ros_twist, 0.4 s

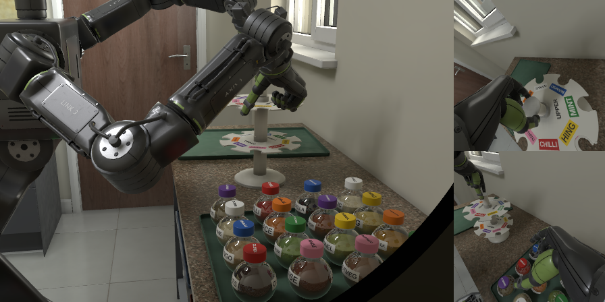R 500 -223 296, -25 52 -82, 91 42 -1, 59, tips 15 -4 125, 15 97 125, 6 44 74, -10 40 66, -21 39 59. L 579 138 304, 0 -1 -100, -62 -78 1, 22, tips 15 -20 124, 14 -72 125, 7 -44 71, -10 -40 63, -21 -39 57. Base. Camera 264 -1141 489, 16 94 -29, 99 -17 0

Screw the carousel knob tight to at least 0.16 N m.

right_twist: {linear: {x: 0.001, y: 0.001, z: 0.000}, angular: {x: 0.00, y: 0.00, z: 0.00}}
right_gripper: {position: 0.059}
right_thumb: {thumb_x: 0.000, thumb_y: 0.000, thumb_z: 0.000}
right_index: {index_x: 0.000, index_y: 0.000, index_z: 0.000}
right_middle: {middle_x: 0.000, middle_y: 0.000, middle_z: 0.000}
right_ring: {ring_x: 0.000, ring_y: 0.000, ring_z: 0.000}
right_little: {little_x: 0.000, little_y: 0.000, little_z: 0.000}
left_twist: {linear: {x: 0.002, y: -0.002, z: 0.000}, angular: {x: 0.01, y: -0.01, z: -1.98}}
left_gripper: {position: 0.008}
left_thumb: {thumb_x: -0.001, thumb_y: -0.008, thumb_z: -0.001}
left_index: {index_x: 0.002, index_y: 0.006, index_z: -0.002}
left_middle: {middle_x: 0.000, middle_y: 0.000, middle_z: -0.007}
left_ring: {ring_x: 0.000, ring_y: 0.000, ring_z: -0.007}
left_little: {little_x: -0.001, little_y: 0.000, little_z: -0.004}
cmd_vel: {linear: {x: 0.000, y: 0.000}, angular: {z: 0.000}}
